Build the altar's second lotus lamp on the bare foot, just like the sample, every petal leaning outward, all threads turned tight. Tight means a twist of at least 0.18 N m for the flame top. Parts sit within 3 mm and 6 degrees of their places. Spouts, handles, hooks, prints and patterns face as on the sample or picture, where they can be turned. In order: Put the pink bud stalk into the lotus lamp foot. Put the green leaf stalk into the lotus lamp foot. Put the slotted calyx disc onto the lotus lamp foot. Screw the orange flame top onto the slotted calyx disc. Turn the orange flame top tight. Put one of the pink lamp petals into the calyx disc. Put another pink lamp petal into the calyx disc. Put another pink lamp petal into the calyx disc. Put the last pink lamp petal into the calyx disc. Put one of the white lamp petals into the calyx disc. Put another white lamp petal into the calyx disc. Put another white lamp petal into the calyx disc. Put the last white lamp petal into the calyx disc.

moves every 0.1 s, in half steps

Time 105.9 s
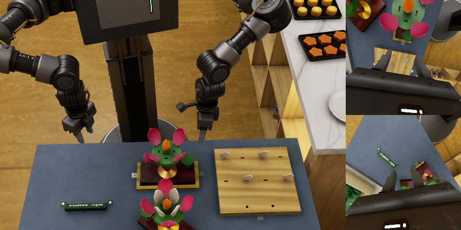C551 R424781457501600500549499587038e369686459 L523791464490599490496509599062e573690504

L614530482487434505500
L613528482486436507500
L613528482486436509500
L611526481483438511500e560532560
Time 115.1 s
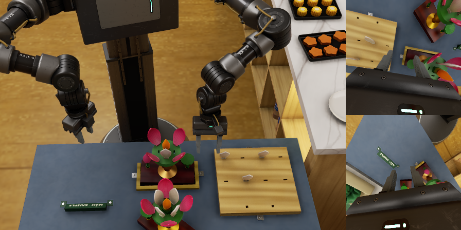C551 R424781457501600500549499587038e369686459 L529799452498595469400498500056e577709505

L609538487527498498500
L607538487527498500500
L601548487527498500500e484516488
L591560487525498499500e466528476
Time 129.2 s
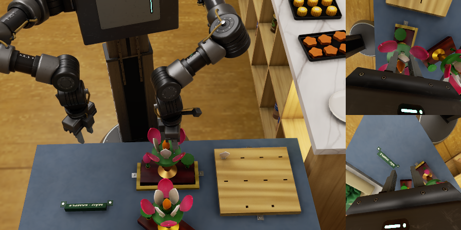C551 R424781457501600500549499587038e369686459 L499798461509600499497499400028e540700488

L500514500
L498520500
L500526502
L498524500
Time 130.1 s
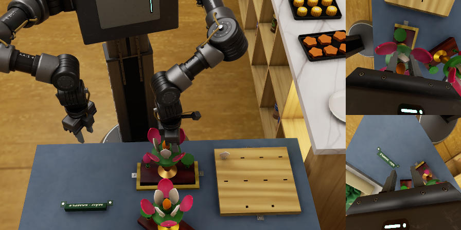C551 R424781457501600500549499587038e369686459 L499803461510600499497499400028e539704488

L500506500500500500520
L500504500
hold
hold
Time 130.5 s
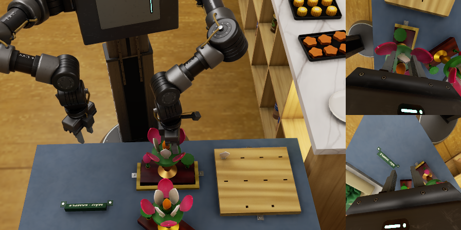C551 R424781457501600500549499587038e369686459 L499803461510600499497499400047e539704488

hold
hold
hold
hold
hold
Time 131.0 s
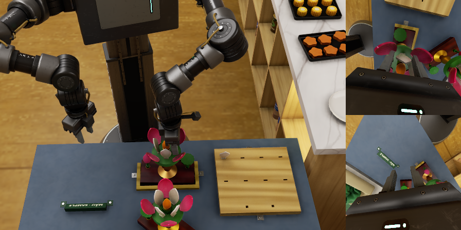C551 R424781457501600500549499587038e369686459 L499803461510600499497499400048e539704488

L498478502
L500454502500498500508
L507428504500488502500e519444508
L521424507500474502500e526426514
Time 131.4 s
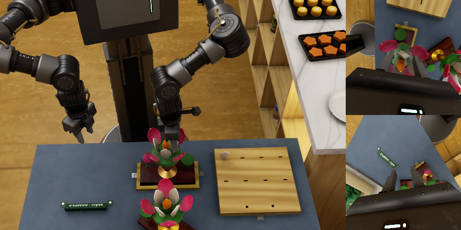C551 R424781457501600500549499587038e369686459 L500795462509600499500499400056e541698488

L545454512497454503500e545450518
L564498516495436503500e569494521
L578528519497426505500e583526524
L578538517497424505500
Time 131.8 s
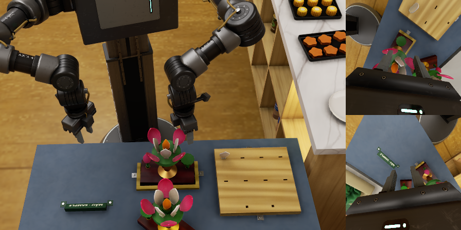C551 R424781457501600500549499587038e369686459 L509791464507600499534497406056e553694493

L576540517497426505500
L574540518497424503500
L574540518497424503500
L574544518497424503500
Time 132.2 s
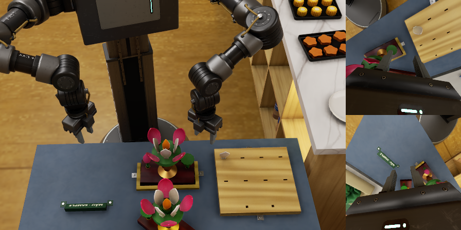C551 R424781457501600500549499587038e369686459 L527800468504600500582497443056e568703499

L574558518499428504500
L572572518499430504500
L561582513499442504500
L545588510500456502500
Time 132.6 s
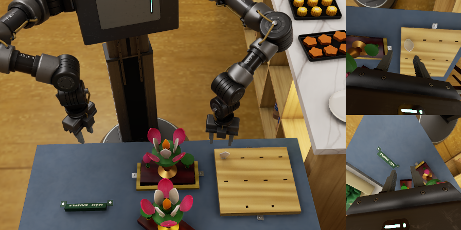C551 R425781457501600500549499587038e369686459 L541814471500600500599500488056e579715507

L527594506500472500500
L513592505500486500500
L505576503
L500552500498498500500
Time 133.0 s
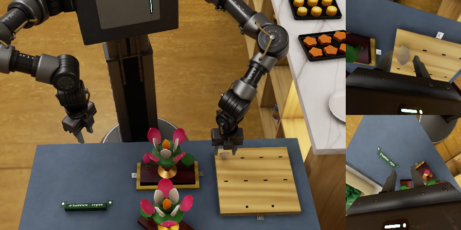C551 R424781457501600500549499587038e369686459 L545833473500600501600500502056e579728509

L500526500
hold
L500500500
hold
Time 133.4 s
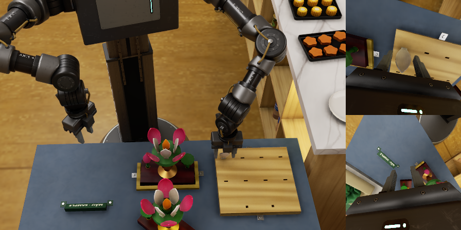C551 R424781457501600500549499587038e369686459 L545836473500600500600500502056e578731510

L500500500500500500469
hold
L500498500
hold
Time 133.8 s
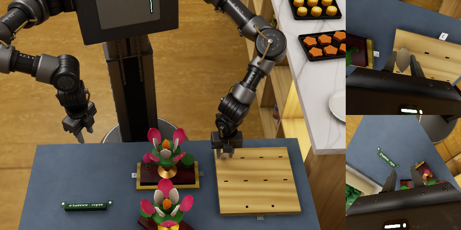C551 R424781457501600500549499587038e369686459 L545836473500600500600500502031e578731510

hold
hold
hold
L500500500500500500496
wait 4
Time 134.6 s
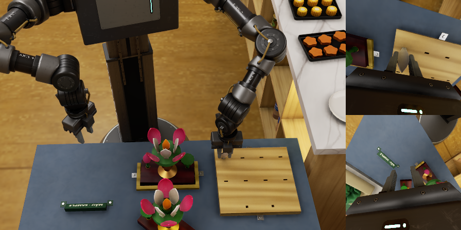C551 R424781457501600500549499587038e369686459 L545836473500600500600500502028e578731509

L500478498e503478497
L499452496500504500500
L489424494500518500500
L479414495502534500500
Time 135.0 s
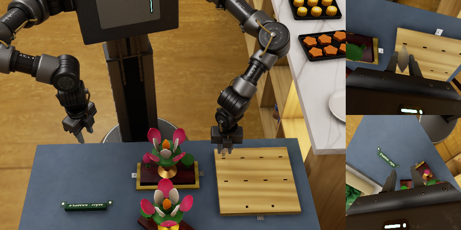C551 R425781457501600500549499587038e369686459 L544825472500600500600500494028e579724509

L466420495502554500500
L460438497504568501500e480446477
L455450500504574501500e475452476
L453450498502576500500e469452473
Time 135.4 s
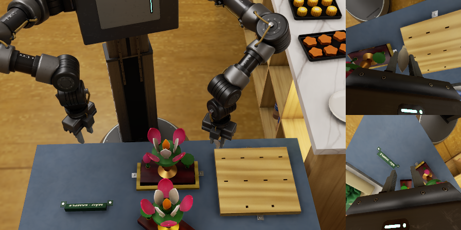C551 R424781457501600500549499587038e369686459 L535812471500600502586501448028e576713505

L455452500502576500500
L455450500503576503500
L455450500503576503500
L455452498502576502500
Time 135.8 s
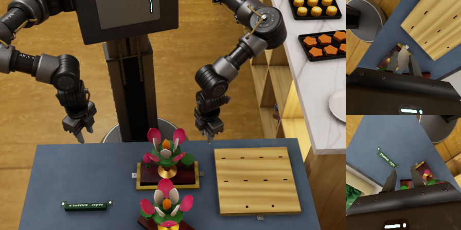C551 R424781457501600500549499587038e369686459 L527803471500600503552503415028e570704500

L455454498502576502500e463454482
L453452498503576503500
L453450500503576505500
L455450500503578505500
